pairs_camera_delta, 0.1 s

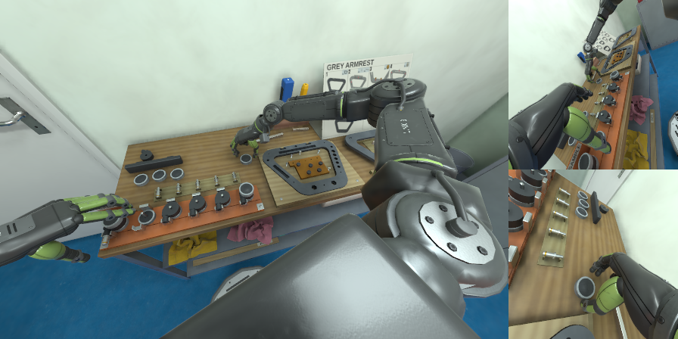R -35 -63 696, 1 63 78, -98 -15 13, 57, tips 15 10 124, 24 83 125, 6 83 125, -10 40 66, -21 39 59. L -304 131 349, 20 40 89, -61 77 -21, 96, tips 15 12 123, 21 -106 124, 4 -106 125, -13 -107 122, -28 -104 102. Base. Head -30 52. Camera 552, 0 -61 -79

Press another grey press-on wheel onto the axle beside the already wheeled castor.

R: position x=+0 y=+12 z=+15 thumb thumb_x=+0 thumb_y=+0 thumb_z=+0 index index_x=+0 index_y=+0 index_z=+0 middle middle_x=+0 middle_y=+1 middle_z=+0 ring ring_x=+0 ring_y=+0 ring_z=+0 little little_x=+0 little_y=+0 little_z=+0 | L: position x=+0 y=+0 z=+0 | base forward=+0 left=+0 turn_left=+0.0
